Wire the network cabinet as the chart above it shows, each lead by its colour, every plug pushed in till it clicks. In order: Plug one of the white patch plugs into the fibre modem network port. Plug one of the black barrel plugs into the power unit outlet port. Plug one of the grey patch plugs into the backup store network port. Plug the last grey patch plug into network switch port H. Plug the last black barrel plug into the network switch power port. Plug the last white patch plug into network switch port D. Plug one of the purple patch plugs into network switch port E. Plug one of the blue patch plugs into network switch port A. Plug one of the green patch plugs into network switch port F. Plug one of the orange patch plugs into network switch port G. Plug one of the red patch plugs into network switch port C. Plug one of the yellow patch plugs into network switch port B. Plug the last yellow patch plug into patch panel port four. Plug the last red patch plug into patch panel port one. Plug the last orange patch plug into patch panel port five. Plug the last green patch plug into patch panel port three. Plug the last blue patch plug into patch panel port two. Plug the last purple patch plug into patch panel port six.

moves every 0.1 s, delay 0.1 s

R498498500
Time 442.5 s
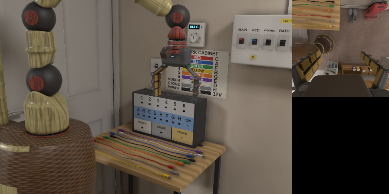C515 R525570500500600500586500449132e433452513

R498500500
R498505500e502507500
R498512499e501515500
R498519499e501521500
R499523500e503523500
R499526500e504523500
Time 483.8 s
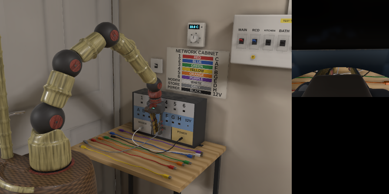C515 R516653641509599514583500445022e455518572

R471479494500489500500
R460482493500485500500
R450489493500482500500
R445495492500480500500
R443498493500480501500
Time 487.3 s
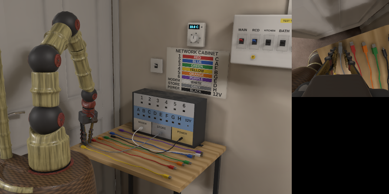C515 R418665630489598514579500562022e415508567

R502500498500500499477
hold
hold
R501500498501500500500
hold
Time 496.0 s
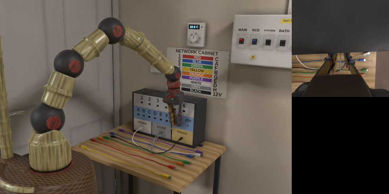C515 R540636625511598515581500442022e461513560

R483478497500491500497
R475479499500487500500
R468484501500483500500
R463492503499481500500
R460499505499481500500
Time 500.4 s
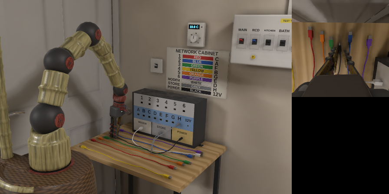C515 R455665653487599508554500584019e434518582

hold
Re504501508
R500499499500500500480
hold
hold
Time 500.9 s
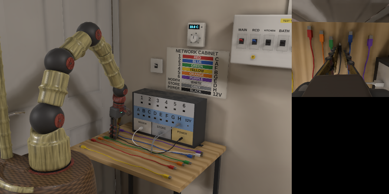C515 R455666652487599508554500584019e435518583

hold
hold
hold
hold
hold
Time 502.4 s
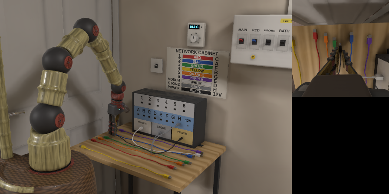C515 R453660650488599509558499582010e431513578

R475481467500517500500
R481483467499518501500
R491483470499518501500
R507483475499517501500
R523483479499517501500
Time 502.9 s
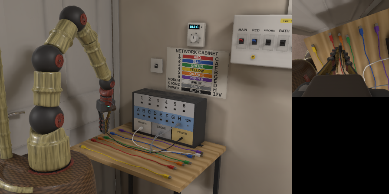C515 R442650634491599513581499559010e423501562

R538482482499517500500
R546482483499516500500
R550482484500516499500
R550482484500516499500
R550482484500516499500
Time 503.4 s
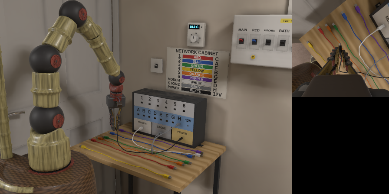C515 R461641625494599515594500533010e426497552

R551481484499516499500
R552482484499516499500
R552482484499516499500
R552482485500516499500
R551483486500516499500
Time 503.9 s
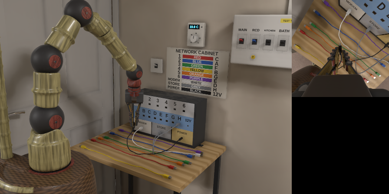C515 R487633617499599516600500505010e433496547

R551485487500516499500
R552487488499516499500
R553491490499516500500
R554494492500516499500
R554497494500516499500
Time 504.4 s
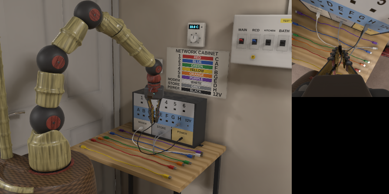C515 R513626611503599515597501476010e443499547

R552500496500516499500
R549505499500516499500
R544510502500515499500
R534515505500512499500
R526517507500509498500
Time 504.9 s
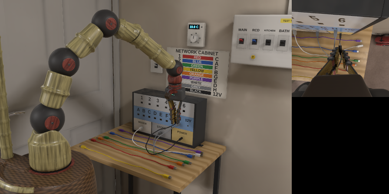C515 R540628610507599513586501450010e458507551

R516516507500505498500
R508512507
R503507506501501499500
R501504504
hold
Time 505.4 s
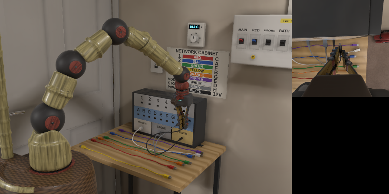C515 R549636613509599512581500442010e466514556

R499499500
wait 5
R497498500
hold
hold
hold
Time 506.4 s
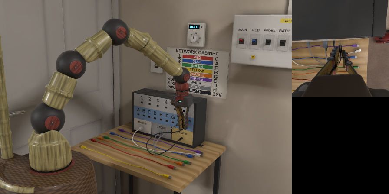C515 R549637614509599513581500442010e466514556

R499498501500499500500
R500499502499498500500
R501499503
R502498504
R502498504
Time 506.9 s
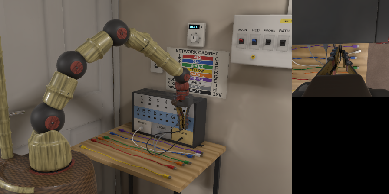C515 R550637615509599512582500443010e467515557

R502498504
R502498504
R503497505
R504498507
R504498508
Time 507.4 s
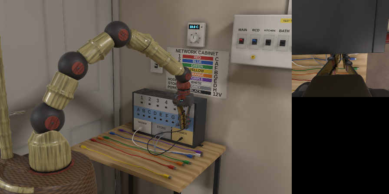C515 R551637616508599511582500443010e468517558

R505498509
R506498511
hold
hold
R502498505503500498500
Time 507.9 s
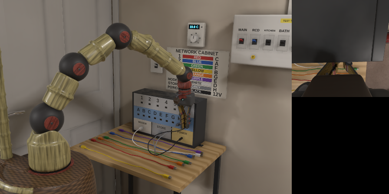C515 R552637618507599510582500443010e470519560

R500498502
R499499500
R498499499
hold
hold
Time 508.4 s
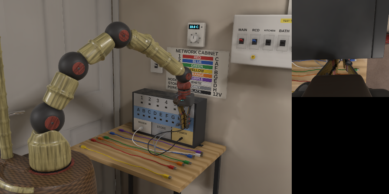C515 R552637618509599512582500443010e469517559

R498498500500500500512
hold
hold
hold
hold
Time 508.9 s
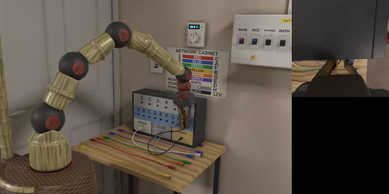C515 R552637618509599512582500443017e468517559

hold
hold
R498496498
R498492498
R498485497500503500500
R498481495500507500500
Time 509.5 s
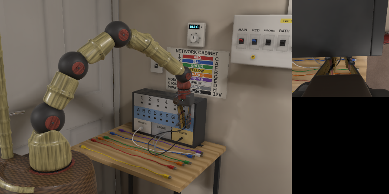C515 R552636617509599512582500443022e468516558

R500479492500511499500
R503481490501515499500
R505485487501517500500
R507490485500519500500
R508496483500519500500
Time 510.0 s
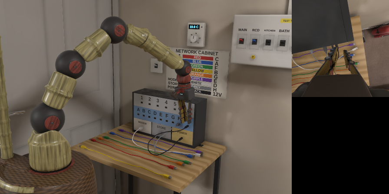C515 R553628613512599511568500427022e465512555

R508501483500519500500
R507506484500519500500
R506510487500519500500
R504515490500519499500
R503518492500519499500
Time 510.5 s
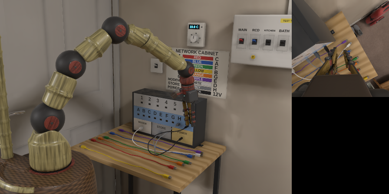C515 R558630605514599507539501408022e466513553

R502519493500519499500
R502520493500519499500
R502520493500520499500
R502520493500520500500
R502519493500519500500
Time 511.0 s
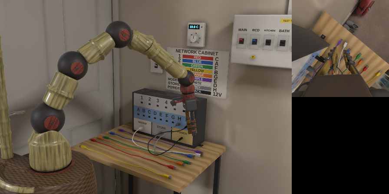C515 R560641601517599501505500400022e470517555

R502519493500518499500
R502519494500517499500
R501519495500516499500
R500518495499513500500
R500515496499509500500
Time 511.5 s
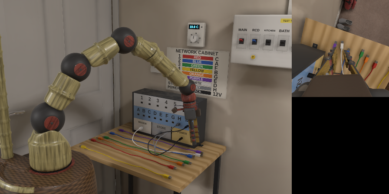C515 R561652598517599496472500404022e475523558

R500511498
R499507499500501499500
hold
hold
hold
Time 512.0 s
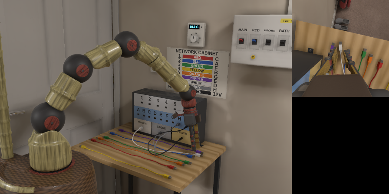C515 R562658597516598493465499406022e477527559

hold
R500503499501500500500
R501508498
R501514498
R500516499
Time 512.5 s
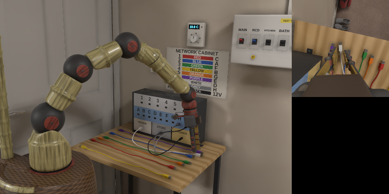C515 R562660597516598494465500406022e478528559

R499513499
R499506499
R499501499
hold
hold
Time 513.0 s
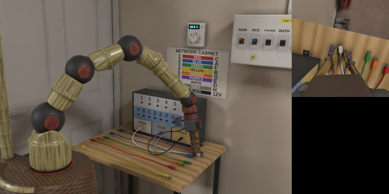C515 R563665597517598494465501406022e479531560

R498499500500500501478
hold
hold
hold
hold
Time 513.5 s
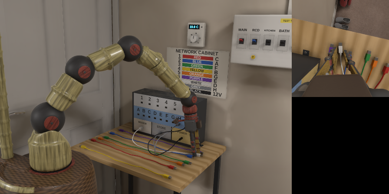C515 R563665597516599494465500406022e480531560

hold
hold
R499498499
hold
hold
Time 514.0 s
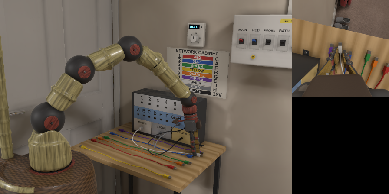C515 R563666597516599494465500406013e480531560

hold
R498495499
R497491497
R493486493500499499500
R489483487500497499500
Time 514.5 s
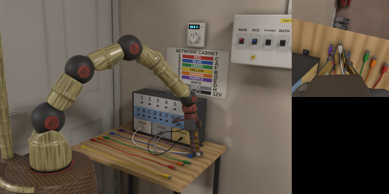C515 R562664596516599494465500406012e479530560

R482481479500495500500
R476481472500493501500
R470482466500491501500
R466484463499489500500
R464486460499489500500
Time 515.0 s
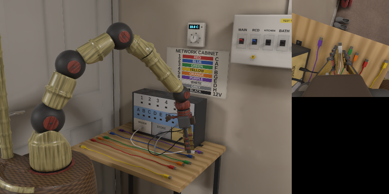C515 R551655583517599497476501403012e470518551

R465485462499489501500
R468481467499488501500
R472476475499487501500
R477469489500486501500
R481465503500486501500
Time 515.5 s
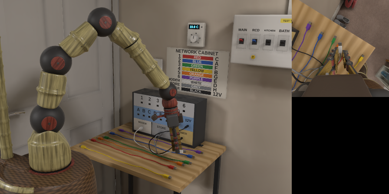C515 R535646566518598500499501400012e455505538

R483463518499485501500
R482465530499484501500
R479470539500484500500
R476477543501484500500
R475482545501484501500
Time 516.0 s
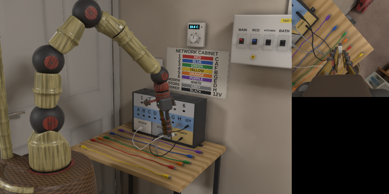C515 R526631576517598504523500403012e442497536

R474487547500484501500
R475492549500484501500
R475496550501484500500
R477499551501484500500
R478501551501484500500
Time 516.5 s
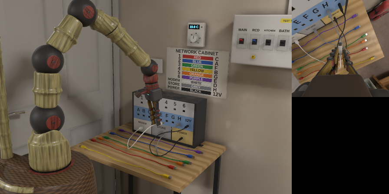C515 R512626603515599508552499414012e436496542

R481504552501484501500
R484507552501484501500
R488509551501484501500
R491510549502485500500
R496511543502488500500
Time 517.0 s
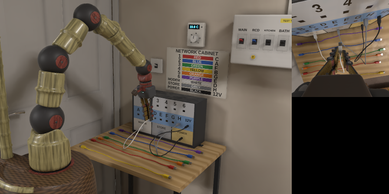C515 R504630629511599511574499432012e439500555

R499511535501491500500
R502510525501495500500
R504508516501497500500
R504505508
R503503504
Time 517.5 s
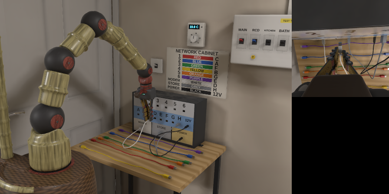C515 R504636643509599513581500442012e443507566

hold
hold
hold
Re503498505
hold
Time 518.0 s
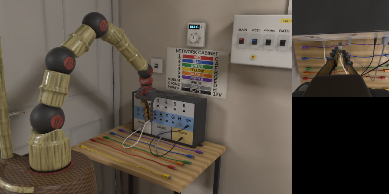C515 R505637644510599514581500442012e444508567

hold
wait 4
R501499498
hold
hold
hold
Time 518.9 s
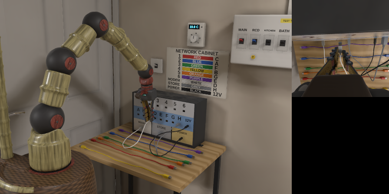C515 R505637644509599514581500442012e444508567

R500498500501499500500
R502498501
R503498502
R503498503
R503498503
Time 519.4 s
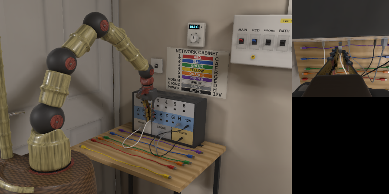C515 R506637645509599515582501443012e445508567

R503498503
R503498504
R503498505
R505498507
R506497508
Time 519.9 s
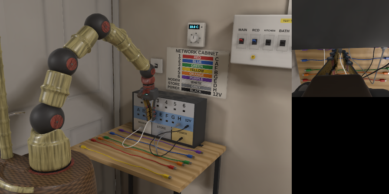C515 R507637647509599514582501443012e446509569

R507497508
R507497510
R507497509
R505497506
R503497503
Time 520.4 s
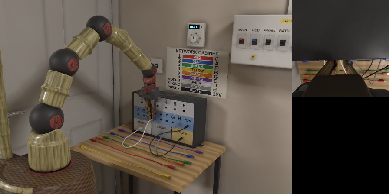C515 R509637649508599513582501443012e448512572

R501498500
R499498498
R498498497
hold
hold
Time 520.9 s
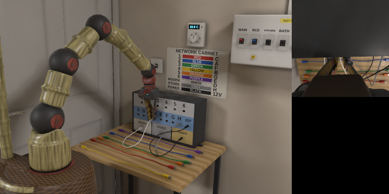C515 R509637649509599514582501443012e447510570

hold
R499498497500500500510
hold
hold
hold
hold
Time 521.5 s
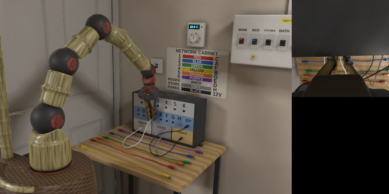C515 R509637649509598515582501443013e447510570

hold
R500499500
R499496499
R498491498500499500500
R495485496500496500500
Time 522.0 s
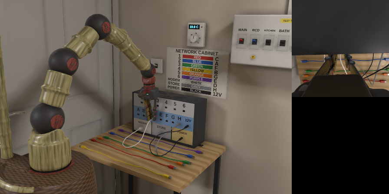C515 R508636648509599514582501443022e447510570

R492481495500493500500
R488480494499490500500
R483481494499486500500
R478486495498483500500
R474491496498482499500
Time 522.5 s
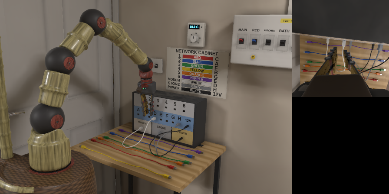C515 R502628646507599515591500458022e442505565

R470496498498481499500
R469498501498481499500
R470501503498481499500
R472503505499482499500
R473507508499481500500
